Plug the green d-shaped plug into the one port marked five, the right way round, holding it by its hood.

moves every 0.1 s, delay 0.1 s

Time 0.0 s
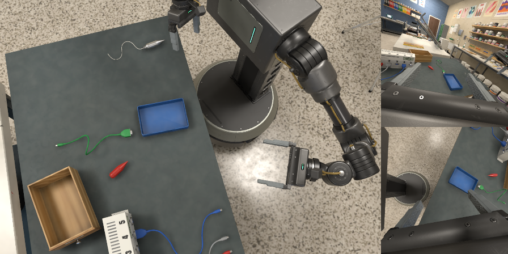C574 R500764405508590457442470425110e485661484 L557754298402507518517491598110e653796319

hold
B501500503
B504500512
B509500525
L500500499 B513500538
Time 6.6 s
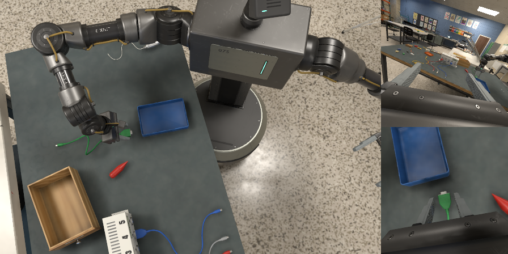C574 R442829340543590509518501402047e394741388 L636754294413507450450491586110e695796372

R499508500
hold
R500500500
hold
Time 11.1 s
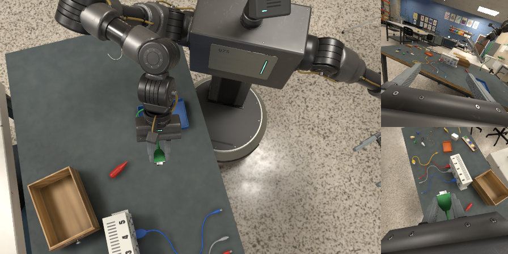C574 R488730290496582442401491494030e444675370 L636754294414507450450491586110e695795372

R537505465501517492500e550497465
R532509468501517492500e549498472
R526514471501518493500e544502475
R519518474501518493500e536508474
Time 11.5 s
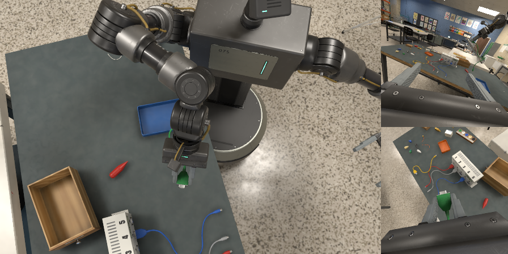C574 R502734276491584446402501519030e465675357 L636754294414507450450491586110e695796372

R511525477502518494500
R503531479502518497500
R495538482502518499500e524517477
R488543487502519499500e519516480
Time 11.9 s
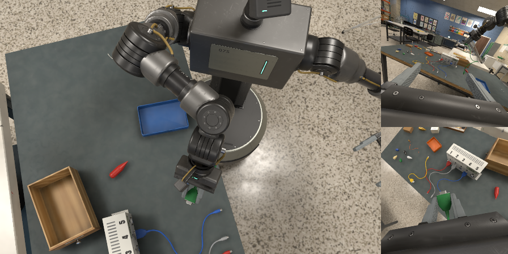C574 R504747267482586452411506544030e476681346 L636754294414507450450491586110e695796372

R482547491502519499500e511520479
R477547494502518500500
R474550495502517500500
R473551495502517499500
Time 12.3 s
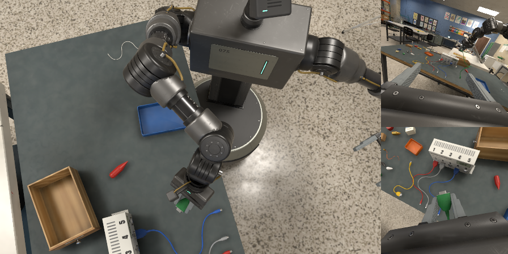C574 R496767264471587461426505567030e479691337 L636754294413507450450491586110e695796372

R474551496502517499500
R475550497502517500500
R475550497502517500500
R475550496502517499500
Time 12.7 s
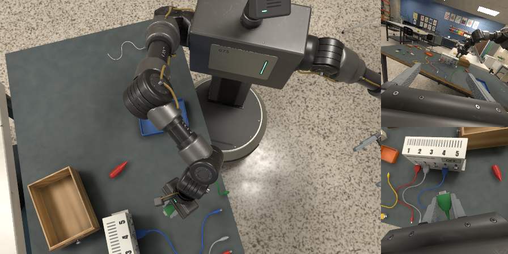C574 R485788262463589472445503583030e477706328 L636754294413507450450491586110e695796372

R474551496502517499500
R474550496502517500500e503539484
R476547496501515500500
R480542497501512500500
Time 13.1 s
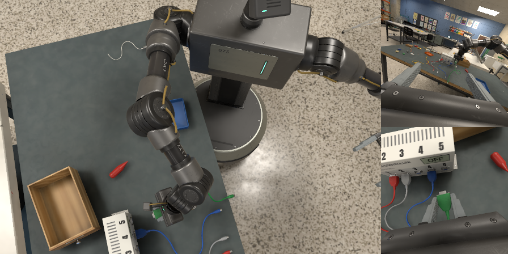C574 R474810260458590485467501594030e478723321 L636754294414507450450491586110e695795372

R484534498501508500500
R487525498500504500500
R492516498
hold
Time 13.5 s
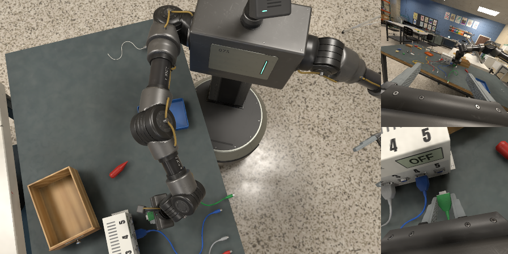C574 R469821259458590489474500597030e477733318 L636754294413507450450491586110e695795372

R499501500
hold
hold
R492500499
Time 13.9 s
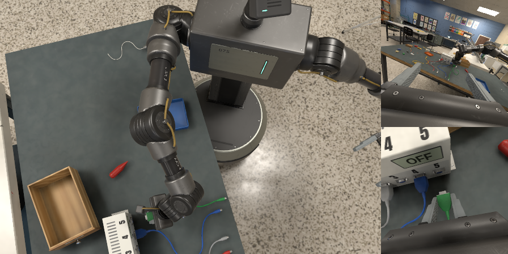C574 R469822259458590488474500597030e477733318 L636754294413507450450491586110e695795372

R484501497
R479502496
R479503496
R483502496
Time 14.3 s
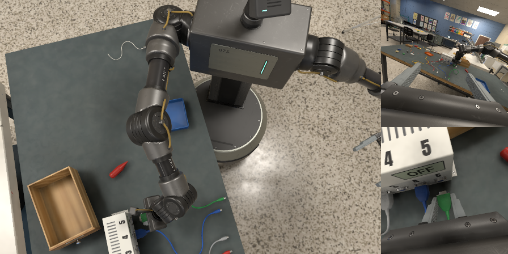C574 R461822257458590489474500597030e474734318 L636754294413507450450491586110e695795372

R488500497
R491499498
R493500498e496505500
R493500498e495507500
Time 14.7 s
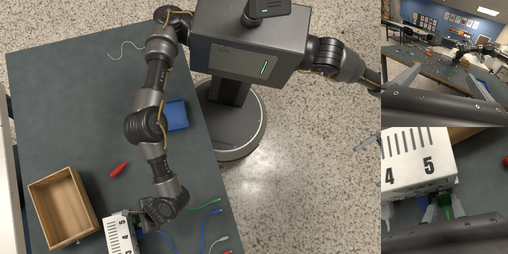C574 R457823256458590489474500596030e472736318 L636754294413507450450491586110e695796372

R492500498e495505500
Re497502500
hold
R494500498
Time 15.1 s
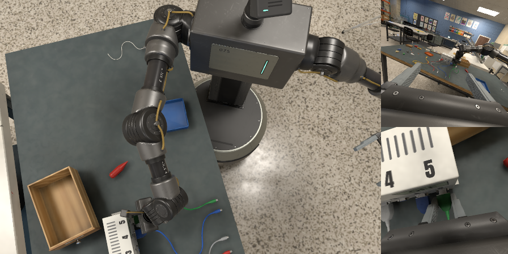C574 R457822256459590489474500596030e471737318 L636754294414507450450491586110e695795372

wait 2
R491500497
R488500497
R487500496
R485500496
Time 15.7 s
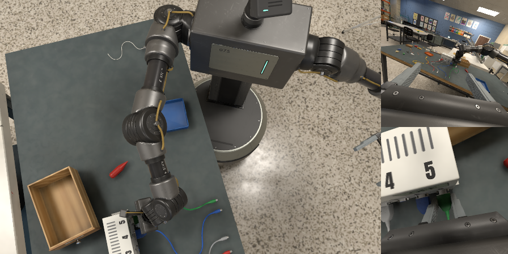C574 R456822256459591489473500596030e470737318 L636754294413506450450491586110e695795372

R485500496
R488500497
R492500498
R496500499
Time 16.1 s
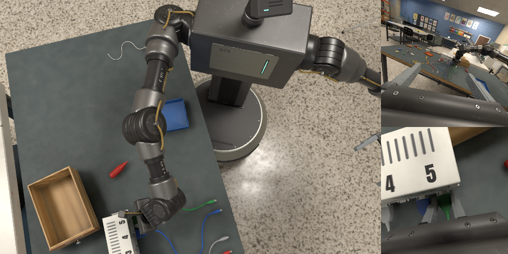C574 R456822256459591489473500596030e470737318 L637754294413506450450491586110e695795372

R500500500
R502500501
R502500501
hold
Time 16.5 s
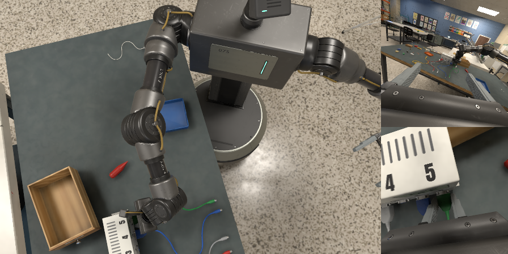C574 R456823256458590488474500596030e470737318 L635754293413507450450491586110e695795371

R503500501
L501500501
hold
R502500501501500499510
R501500500
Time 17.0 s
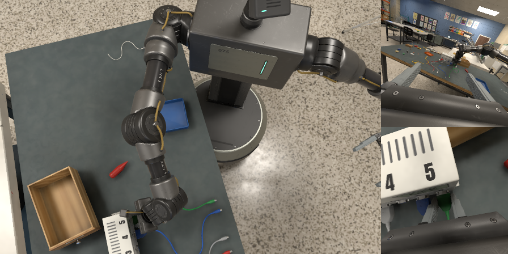C574 R456823256457590488474500597030e471737318 L636754294413507450450491586110e695796372

R500500501 L499500500
R499500501500500500500 L499499500
R501495501 L499499500
R504488501
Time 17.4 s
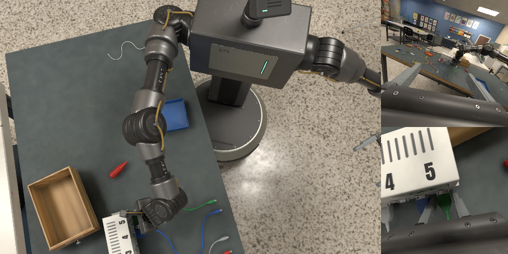C574 R456822256458590489474500596040e471737318 L636754294413507450450491586110e695795372

R509480502500500500505
R514473504
R520468506500500500510
R525464507
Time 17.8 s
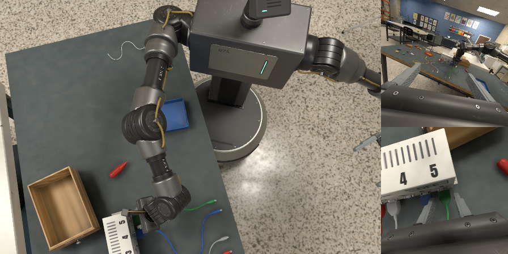C574 R460813257458590489474500596052e472729320 L636754294413507450450491586110e695795372

R526466507500500500505
R521473506e515476505
R512484504e512482504
R504493502
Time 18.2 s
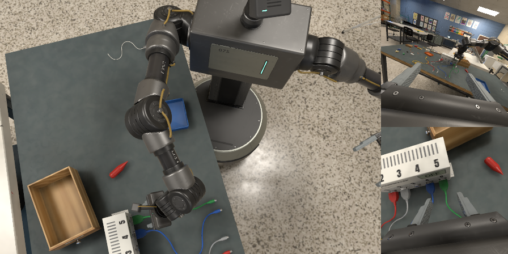C574 R470801260457590488473500596060e477720322 L636754294413507450450491586110e695795372

R500499500
hold
hold
hold
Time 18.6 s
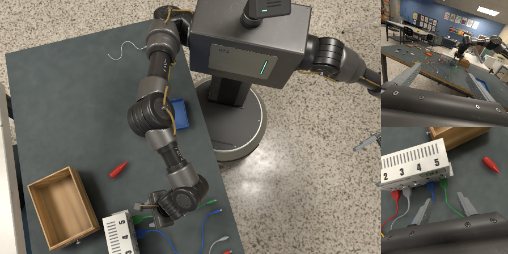C574 R470800260458590488474500596060e478719322 L636754294413507450450491586110e695795372

hold
hold
hold
hold
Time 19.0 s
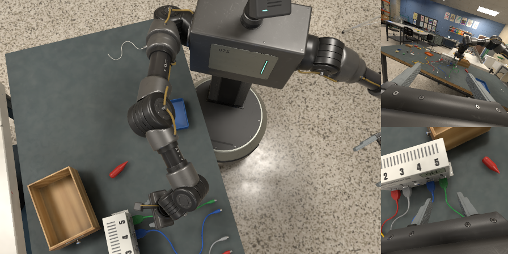C574 R470800260458590488474500596060e478719322 L636754294413507450450491586110e695795372

hold
hold
hold
hold
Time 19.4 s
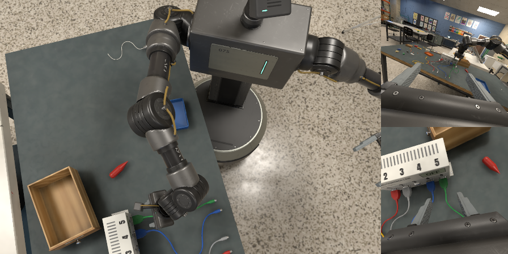C574 R470800260458590488474500596060e478719322 L636754294413507450450491586110e695795372

hold
hold
hold
hold
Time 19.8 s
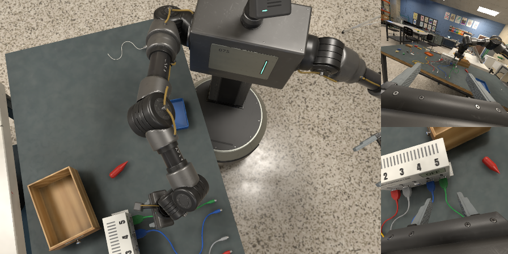C574 R470800260458590488474500596060e478719322 L636754294413507450450491586110e695795372

done
